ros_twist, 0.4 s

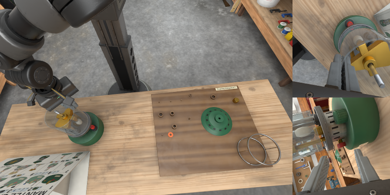R 452 -74 121, 35 88 -31, -12 -29 -95, 46. L 492 65 250, 0 0 -100, 80 -59 0, 3. Base. Camera 651 413 735, -43 -13 -89, -17 98 -6

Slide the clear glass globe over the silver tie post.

right_twist: {linear: {x: 0.000, y: 0.000, z: 0.000}, angular: {x: 0.00, y: 0.00, z: 0.00}}
right_gripper: {position: 0.046}
left_twist: {linear: {x: 0.000, y: 0.000, z: -0.027}, angular: {x: 0.01, y: 0.00, z: 0.00}}
left_gripper: {position: 0.000}
cmd_vel: {linear: {x: 0.000, y: 0.000}, angular: {z: 0.000}}
